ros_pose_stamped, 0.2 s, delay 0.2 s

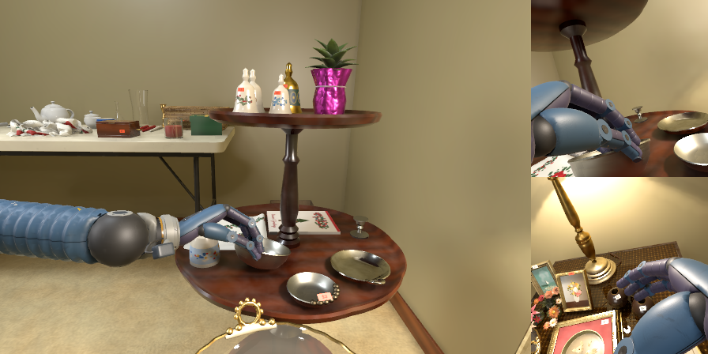R 609 23 258, 11 82 -56, 96 -23 -15, 116, tips 15 -27 139, 23 111 142, 6 111 142, -11 111 137. L 597 695 65, 78 8 -62, -43 -66 -62, 0, tips 16 -37 144, 23 -48 141, 6 -47 142, -11 -46 136. Camera 596 189 344, 4 97 -25, 100 -3 1
right_pose: {position: {x: 0.6092, y: 0.0231, z: 0.2577}, orientation: {x: -0.715, y: -0.521, z: -0.322, w: 0.338}}
right_gripper: {position: 0.1162}
right_thumb: {thumb_x: 0.0150, thumb_y: -0.0270, thumb_z: 0.1387}
right_index: {index_x: 0.0230, index_y: 0.1107, index_z: 0.1422}
right_middle: {middle_x: 0.0061, middle_y: 0.1109, middle_z: 0.1421}
right_ring: {ring_x: -0.0106, ring_y: 0.1115, ring_z: 0.1375}
left_pose: {position: {x: 0.5968, y: 0.6953, z: 0.0648}, orientation: {x: -0.828, y: 0.355, z: -0.378, w: 0.212}}
left_gripper: {position: 0.0000}
left_thumb: {thumb_x: 0.0156, thumb_y: -0.0373, thumb_z: 0.1436}
left_index: {index_x: 0.0229, index_y: -0.0479, index_z: 0.1411}
left_middle: {middle_x: 0.0064, middle_y: -0.0472, middle_z: 0.1425}
left_ring: {ring_x: -0.0107, ring_y: -0.0464, ring_z: 0.1361}

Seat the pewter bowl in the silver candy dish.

right_pose: {position: {x: 0.6093, y: 0.0234, z: 0.2573}, orientation: {x: -0.714, y: -0.522, z: -0.321, w: 0.338}}
left_pose: {position: {x: 0.5976, y: 0.6952, z: 0.0451}, orientation: {x: -0.828, y: 0.355, z: -0.377, w: 0.213}}
left_thumb: {thumb_x: 0.0156, thumb_y: -0.0530, thumb_z: 0.1415}
left_index: {index_x: 0.0203, index_y: -0.0391, index_z: 0.1381}
left_middle: {middle_x: 0.0058, middle_y: -0.0386, middle_z: 0.1376}
left_ring: {ring_x: -0.0107, ring_y: -0.0462, ring_z: 0.1360}
